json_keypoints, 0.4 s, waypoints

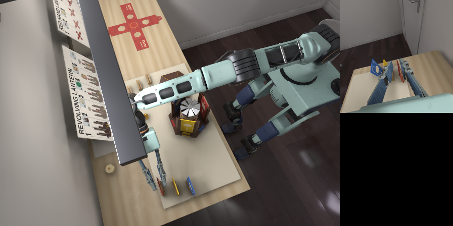R 723 217 172, -2 79 -61, 100 2 0, 25. Base. Camera 692 307 893, -12 -40 -91, -94 34 -3
{"arm": {"points": [725.6, 121.6, 245.7, 701.0, 216.2, 172.6, 745.9, 217.1, 172.4]}, "base": [0.0, 0.0, 0.000]}

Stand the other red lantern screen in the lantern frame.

{"arm": {"points": [725.4, 129.7, 214.4, 702.7, 226.0, 142.9, 747.7, 226.1, 142.8]}, "base": [0.1, 0.0, 0.000]}
